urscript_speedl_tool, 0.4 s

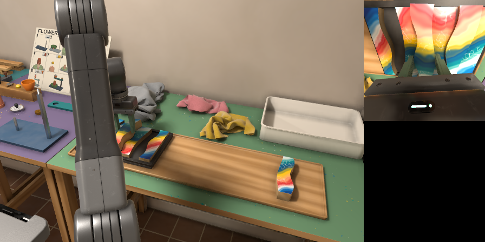R -190 592 931, 11 99 -4, -97 12 23, 47. Base. Camera 655, 1 51 86, 100 -2 0

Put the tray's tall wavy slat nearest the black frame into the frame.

speedl(in_tool([0.003, -0.006, 0.011, -0.24, 0.01, 0.00]), a=5)
rq_move(169)
set_base([0.000, 0.000, 0.000])
